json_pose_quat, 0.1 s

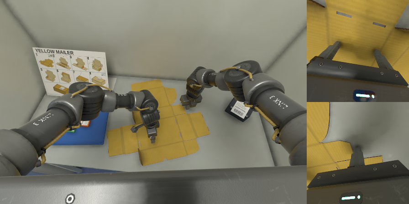R 570 -229 17, 0 0 -100, 19 -98 0, 0. L 419 3 19, 0 0 -100, 98 19 0, 104. Base. Camera 119 -2 826, 52 -2 -85, -3 -100 0
{"right": {"position": [0.570, -0.229, 0.017], "rotation": [0.001, -0.996, -0.094, 0.002], "gripper": 0.000}, "left": {"position": [0.419, 0.003, 0.019], "rotation": [0.000, 0.635, 0.772, -0.001], "gripper": 0.104}, "base": [0.000, 0.000, 0.000]}

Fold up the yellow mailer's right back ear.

{"right": {"position": [0.569, -0.229, 0.012], "rotation": [0.001, -0.996, -0.094, 0.001]}, "left": {"position": [0.418, 0.003, 0.013], "rotation": [0.001, 0.635, 0.772, -0.001]}}
